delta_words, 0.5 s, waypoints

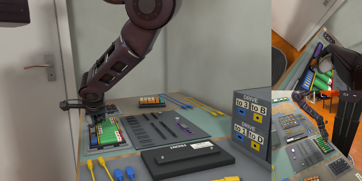R -152 268 598, 0 100 4, -23 -3 97, 7, tips 13 25 104, 13 53 105, 6 38 53, -8 36 47, -18 36 43. Base. Camera 290, -1 22 98, 100 5 0

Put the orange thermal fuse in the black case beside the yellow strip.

R up 8 away 1 tipaway 0 open 7t500495500i500505500m500500501r500499500l500500500 B500500500
